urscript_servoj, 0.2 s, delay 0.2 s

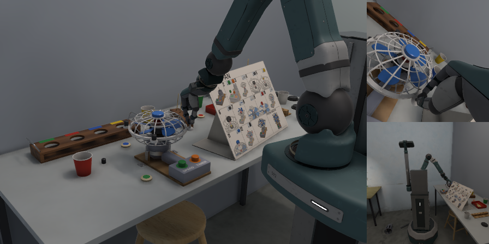R joints 84 17 130 -4 0, 124 -466 150, 0 0 -100, 11 -99 0, 2, tips 16 35 124, 16 59 125, 7 45 62. Torso joints 638. Base. Camera 672 505 580, -44 -82 -37, -88 47 2
servoj([1.4663, 0.2935, 2.2772, -0.0743, -0.0011])
rq_move(249)
set_thumb([0.016, 0.035, 0.124])
set_index([0.016, 0.059, 0.125])
set_middle([0.007, 0.045, 0.062])
set_torso([0.638])
set_base([0.000, 0.000, 0.0000])

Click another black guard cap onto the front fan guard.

servoj([1.4666, 0.3043, 2.2780, -0.0856, -0.0013])
rq_move(255)
set_thumb([0.018, 0.046, 0.121])
set_index([0.018, 0.048, 0.122])
